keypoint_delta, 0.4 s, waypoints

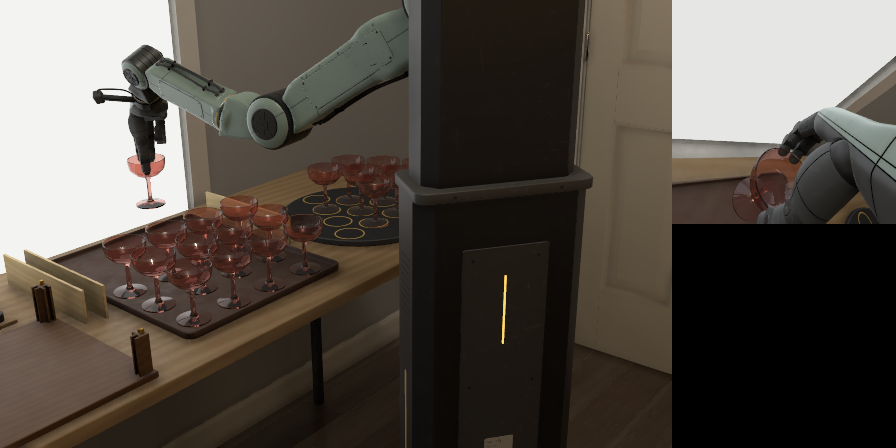R -441 533 1850, -1 100 1, -20 -1 98, 75, tips 19 8 149, 31 102 150, 8 102 150, -13 50 69. Camera 1509, -1 35 94, 100 3 0

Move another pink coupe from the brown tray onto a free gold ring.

R562460540490499512515501485t501512500i499494500m500493499r500501498
